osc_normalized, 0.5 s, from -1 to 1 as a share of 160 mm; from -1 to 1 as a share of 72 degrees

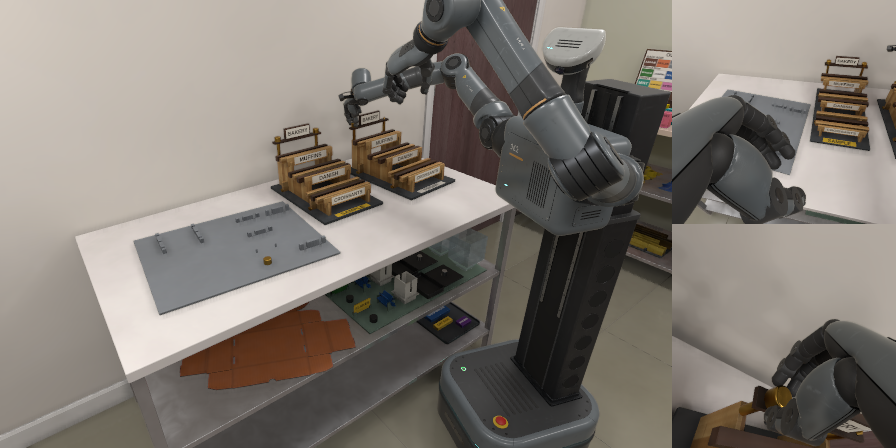R 345 -828 217, -16 -6 -99, 10 -99 4, 21, tips 17 28 124, 25 66 125, 6 66 125, -13 41 61. L 466 -3 522, -40 -34 -85, -76 64 10, 29, tips 17 -24 123, 26 -70 125, 6 -70 124, -15 -70 121. Base. Camera 885 899 728, -22 -85 -48, -96 27 -3

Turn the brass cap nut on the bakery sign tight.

[-0.026, 0.002, 0.006, 0.003, -0.002, 0.604, 0.47, -0.002, -0.008, -0.003, 0.001, 0.008, 0.000, 0.000, 0.015, 0.001, 0.000, 0.000, 0.009, 0.000, 0.000, 0.000, 0.000, 0.000, 0.000, 0.39, 0.000, 0.000, 0.000, 0.000, 0.000, 0.000, 0.000, 0.000, 0.000, 0.000, 0.000, 0.000, 0.000, 0.000, 0.000]
